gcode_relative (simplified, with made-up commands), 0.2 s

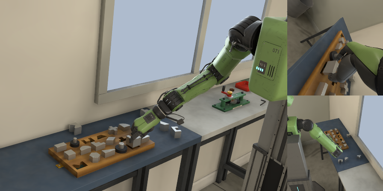R 342 -382 66, 11 -47 -88, 96 27 -2, 24, tips 15 20 124, 16 74 125, 6 45 63, -10 43 55. Camera 1027 753 786, -48 -79 -37, -87 48 12

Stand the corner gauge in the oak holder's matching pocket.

G91 G1 X0.6 Y0.1 Z-8.6 A0.0 B0.0 C0.0 S8.7
